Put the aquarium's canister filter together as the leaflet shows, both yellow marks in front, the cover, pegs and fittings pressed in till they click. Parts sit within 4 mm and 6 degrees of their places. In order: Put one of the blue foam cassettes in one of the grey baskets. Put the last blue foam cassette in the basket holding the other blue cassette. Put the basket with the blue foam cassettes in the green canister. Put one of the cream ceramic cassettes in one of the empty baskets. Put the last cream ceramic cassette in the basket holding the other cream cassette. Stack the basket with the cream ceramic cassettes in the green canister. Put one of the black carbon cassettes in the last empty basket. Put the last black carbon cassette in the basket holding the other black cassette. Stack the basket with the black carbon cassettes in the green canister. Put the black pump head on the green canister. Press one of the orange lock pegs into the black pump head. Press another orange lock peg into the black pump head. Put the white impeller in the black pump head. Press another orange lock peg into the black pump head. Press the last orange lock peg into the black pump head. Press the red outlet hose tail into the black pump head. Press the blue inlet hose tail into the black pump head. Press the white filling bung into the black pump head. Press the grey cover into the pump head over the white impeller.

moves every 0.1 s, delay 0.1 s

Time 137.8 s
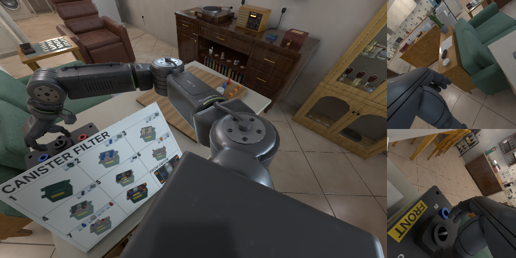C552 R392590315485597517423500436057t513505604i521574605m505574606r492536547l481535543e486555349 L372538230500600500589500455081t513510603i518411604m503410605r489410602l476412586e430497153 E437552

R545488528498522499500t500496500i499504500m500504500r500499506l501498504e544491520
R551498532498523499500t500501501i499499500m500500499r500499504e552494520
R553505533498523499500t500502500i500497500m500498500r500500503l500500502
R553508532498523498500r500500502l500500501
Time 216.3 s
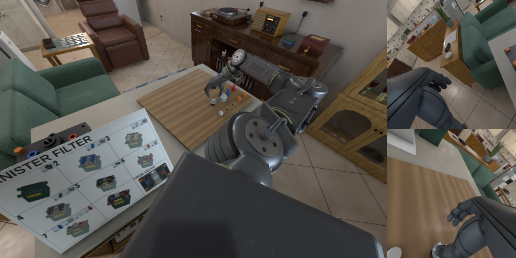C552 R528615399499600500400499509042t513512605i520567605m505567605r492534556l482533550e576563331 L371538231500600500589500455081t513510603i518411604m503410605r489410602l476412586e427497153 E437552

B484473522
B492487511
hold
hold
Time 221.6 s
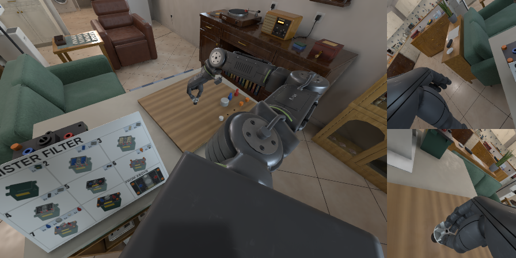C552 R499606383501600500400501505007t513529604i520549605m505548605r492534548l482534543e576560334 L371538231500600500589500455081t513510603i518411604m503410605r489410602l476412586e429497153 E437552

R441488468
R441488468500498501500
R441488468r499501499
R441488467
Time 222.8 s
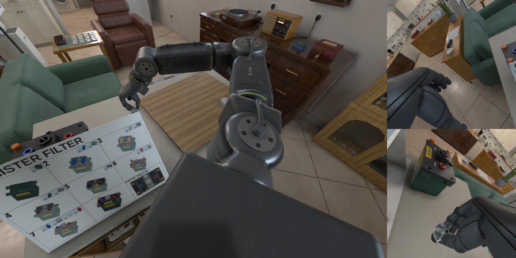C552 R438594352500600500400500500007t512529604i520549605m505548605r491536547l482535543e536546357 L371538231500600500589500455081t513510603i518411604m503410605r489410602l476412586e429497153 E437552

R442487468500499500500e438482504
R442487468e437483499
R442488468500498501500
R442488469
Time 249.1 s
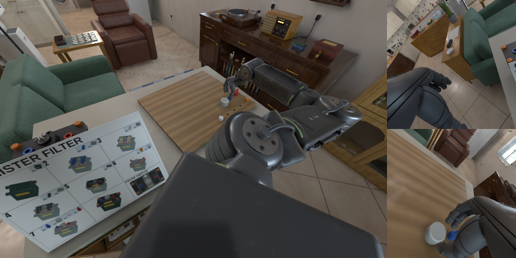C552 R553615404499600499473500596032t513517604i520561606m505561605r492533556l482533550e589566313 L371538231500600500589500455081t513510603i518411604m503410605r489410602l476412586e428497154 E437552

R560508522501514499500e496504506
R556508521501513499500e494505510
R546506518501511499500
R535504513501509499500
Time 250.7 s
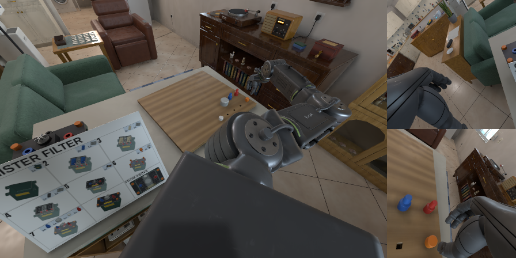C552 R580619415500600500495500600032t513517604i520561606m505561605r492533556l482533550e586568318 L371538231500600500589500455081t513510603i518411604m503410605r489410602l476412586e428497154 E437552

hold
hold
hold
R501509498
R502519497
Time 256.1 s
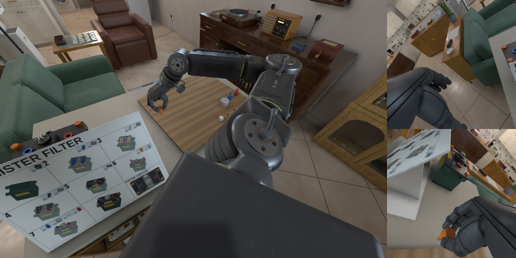C552 R463596353501600500402501479012t511525604i521547605m504552605r492536547l482535542e556552350 L371538231500600500589500455081t513510603i518411604m503410605r489410602l476412586e429497153 E437552

R440487467500475501500
R440487467500476501500e429474518
R440487467500476501500e428476512
R440487467500476501500e425476505
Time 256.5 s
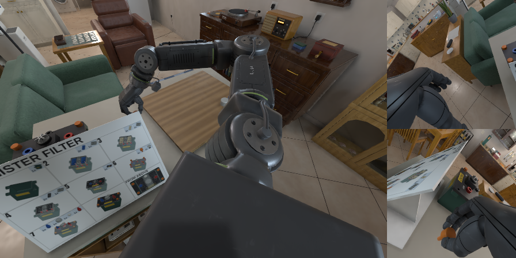C552 R443593343501600500413501452012t510525604i520548605m504553605r492536547l482535542e533543357 L371539231500600500589500455081t513510603i518411604m503410605r489410602l476412586e429496153 E437552

R440488468500475501500
R440489468500475501500
R440491467500476501500
R442497468500477501500t504526489m500484492
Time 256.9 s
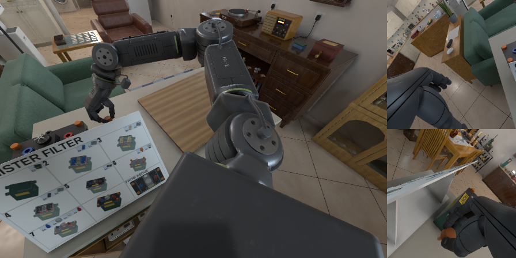C552 R423589332501600500430501428012t510525604i520548605m504553605r492536547l482535542e507538356 L371538231500600500589500455081t513510603i518411604m503410605r489410602l476412586e429496153 E437552

R447503470500478501500
R458510476500482501500
R470514482500486502500e459509482
R483511490500491502500
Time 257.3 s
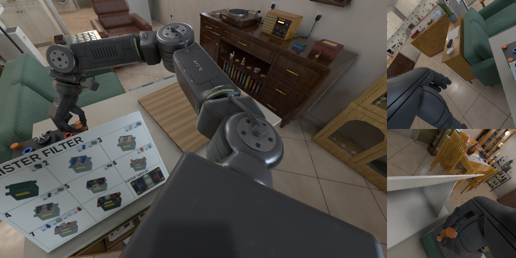C552 R406590323501600500450501414012t510525604i520548605m505553605r492536547l482535542e487541349 L372538230500600500589500455081t513510603i518411604m503410605r489410602l476412586e430496153 E437552

hold
Rt505526489
hold
hold
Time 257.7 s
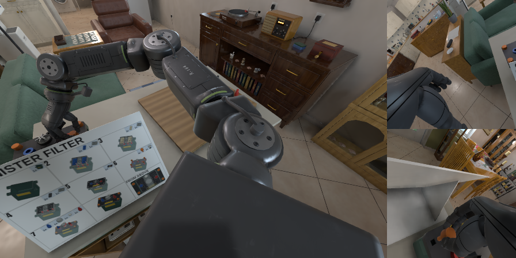C552 R402593321500600500455500411012t511525604i520548605m505552605r492536547l482535542e484542348 L372539230500600500589500455081t513510603i518411604m503410605r489410602l476412586e430497153 E437552

hold
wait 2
R502499500
hold
R502500500
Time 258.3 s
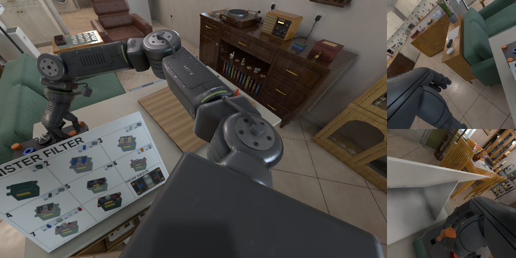C552 R403593322500600500455500411013t511525604i520548605m505552605r492536547l482535542e484542348 L372539230500600500589500455081t513510603i518411604m503410605r489410602l476412586e430497153 E437552

hold
hold
R502503501
R502506501
R502507501
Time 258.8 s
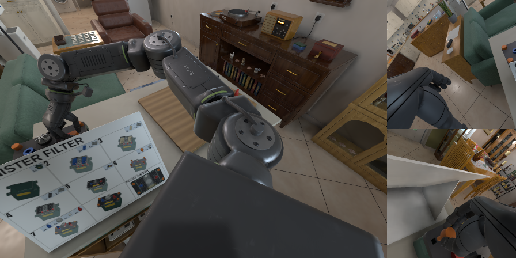C552 R403594322500600500455500411013t511525604i520548605m505552605r492536547l482535542e485542348 L372539230500600500589500455081t513510603i518411604m503410605r489410602l476412586e430497153 E437552

R502507500t505526489
R502506500
R501504499
R501503499
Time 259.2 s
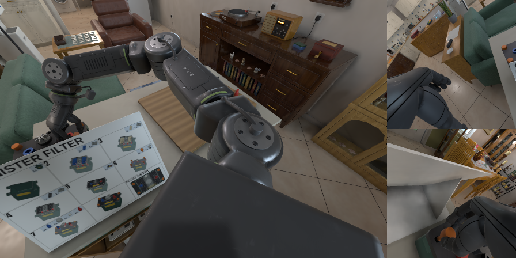C552 R403596322500600500455500411013t512525604i520548605m505552605r492536547l482535542e485544348 L372539230500600500589500455081t513510603i518411604m503410605r489410602l476412586e430497153 E437552

hold
R501502500
R501503500
R501504500
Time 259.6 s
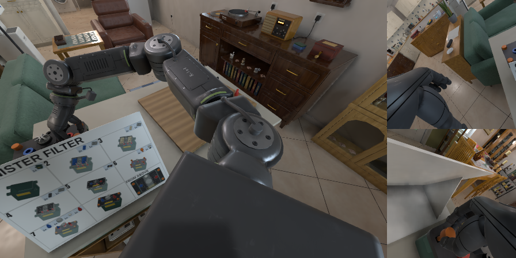C552 R403597322500600500455500411013t512525604i520548605m505552605r492536547l482535542e484544348 L372539230500600500589500455081t513510603i518411604m503410605r489410602l476412586e430497153 E437552

R501505500
hold
hold
hold
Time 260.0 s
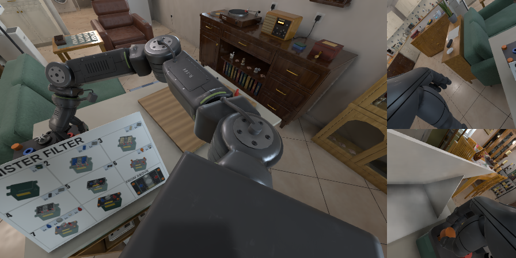C552 R403599322500600500455500411013t512525604i520548605m505552605r492536547l482535542e484545348 L372539230500600500589500455081t513510603i518411604m503410605r489410602l476412586e430497153 E437552

hold
R502503499
R501507499
R501510499
R501512499
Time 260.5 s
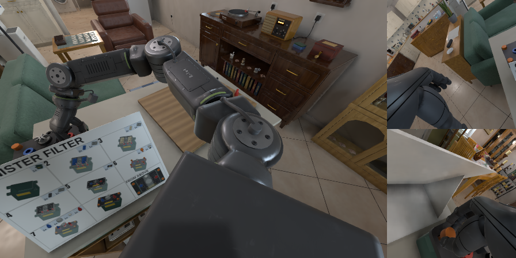C552 R403600322500600500455500411013t512525604i520548605m505552605r492536547l482535542e484546348 L372539230500600500589500455081t513510603i518411604m503410605r489410602l476412586e429497153 E437552

R501513500
R501513500
R501515500
R501517500
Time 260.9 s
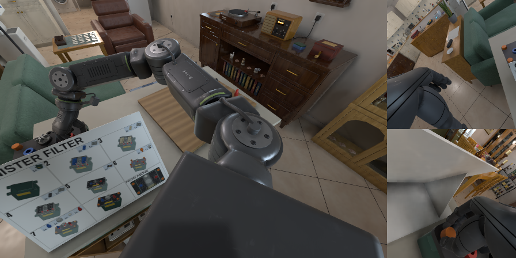C552 R402602322499600500455500411012t512525604i520548605m505552605r492536547l482535542e483547348 L371539231500600500589500455081t513510603i518411604m503410605r489410602l476412586e429497154 E437552

R501514500
R501510500i497487495m500487494
R502504500
R501499500e500495499
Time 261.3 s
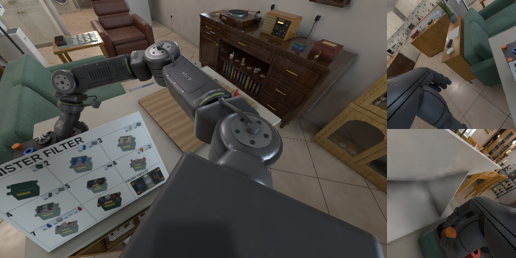C552 R402604322499600500455500411012t512525604i520548605m505552604r492536547l482535542e483548348 L371539231500600500589500455081t513510603i518411604m503410605r489410602l476412586e429497154 E437552

R501498500e501496500
R501498500
hold
hold
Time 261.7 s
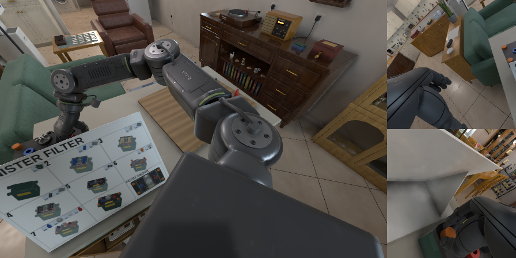C552 R403604322500600500455500411013t512525604i520548605m505552605r492536547l482535542e484547348 L371539231500600500589500454081t513510603i518411604m503410605r489410602l476412586e429497153 E437552

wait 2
Rt501514496i499493497m500493497
R501497500t499500500i500499500m500499500
R501490500t500499500i500501500m500501500
R503482501500502500500t500499500i499502500m500501500
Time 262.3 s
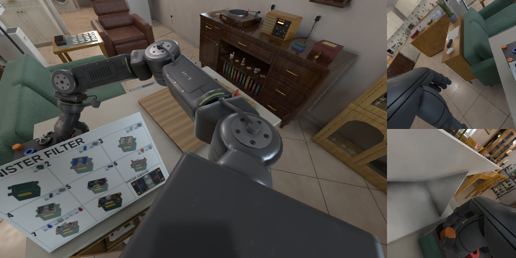C552 R403603322500600500455500411016t512523604i520549606m505554606r492536547l482535542e484547348 L372539230500600500589500455081t513510603i518411604m503410605r489410602l476412586e430497153 E437552

R510473505500507500500t500499499i499502499m500502499
R519471511500513500500t500497500i500503500m500503500
R533478520500519500500t500492500i500512500m500508500r500498502l500499501
R545490528500522500500t501493501r500498505l500498504e557488520
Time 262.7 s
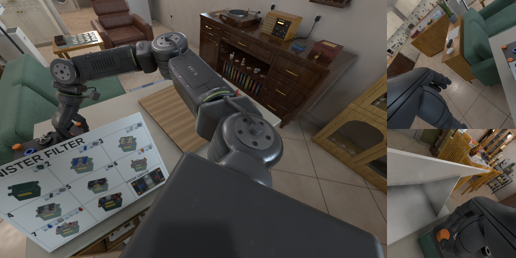C552 R408595325500600500444500417023t512520604i520554605m505558605r492535547l482535543e493543352 L372539230500600500589500454081t513510603i518411604m503410605r489410602l476412586e430497153 E437552

R553500533500524500500r500499504l500499503
R556505535500524500500r500500503l501499505
R556508535500524500500r500500502
R555509534499524499500l501499503
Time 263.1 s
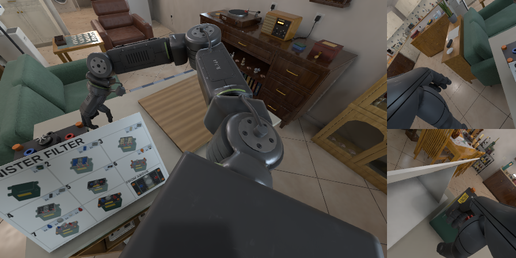C552 R426596337499600501423500437034t513515604i519562605m505562605r492534552l482533548e516542357 L372539230500600500589500454081t513510603i518411604m503410605r489410602l476412586e429497153 E437552

R555509534499524499500t500501500r500500502
R555509534500524499500l500500501
R555508534500524500500r500500502l500500501
R555508534500524500500
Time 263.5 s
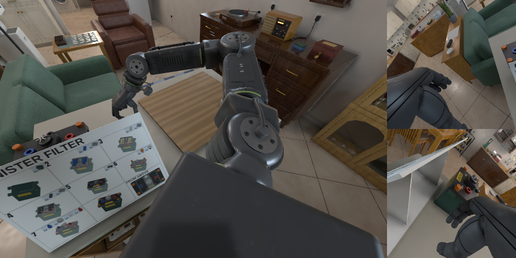C552 R444599349499600500408499461034t513516604i519562605m505562605r492534554l482533550e539547356 L371539230500600500589500454081t513510603i518411604m503410605r489410602l476412586e429497153 E437552

R555509534500524499500
R554509534500524499500
R554509535500524499500e547517476
R555509535500524499500e546519473
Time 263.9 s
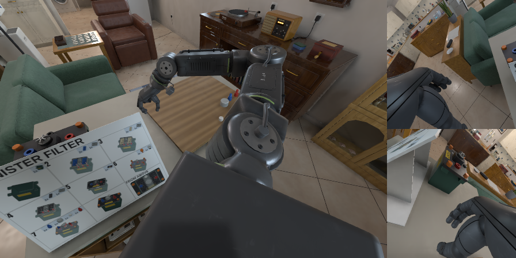C552 R463602361499600500401499489034t513516604i519562605m505562605r492534555l482533550e558552349 L371539231500600500589500454081t513510603i518411604m503410605r489410602l476412586e429497153 E437552

R555509535500524499500
R555509534501524499500
R555509534501524499500
R555508534501524499500e530511472
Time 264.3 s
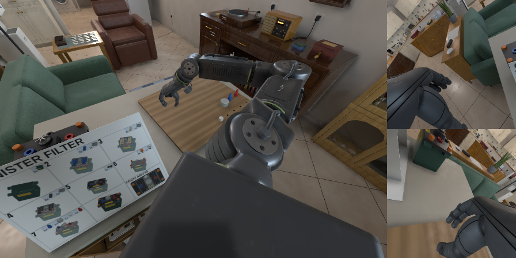C552 R481605373500600500402500518034t513516604i519562605m505562605r492534555l482533550e571558339 L371540231500600500589500454081t513510603i518411604m503410605r489410602l476412586e429497153 E437552

R555509535500524499500e525511474
R555508535500524500500
R555509535500524500500
R555509535501524499500
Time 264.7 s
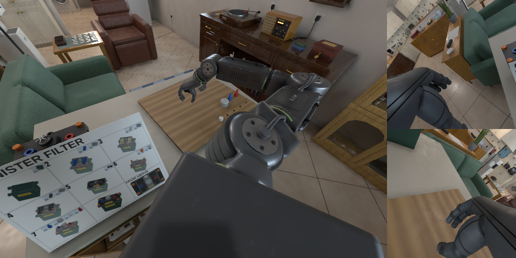C552 R500609385499600500411500545034t513516604i519562605m505562605r492534555l482533550e579561330 L371540231500600500589500454081t513510603i518411604m503410605r489410602l476412586e428497153 E437552

R555508535501524499500e512504484
R554508535501524499500e509505487
R555508535501524500500e507503490
R555508535501524500500e505501493
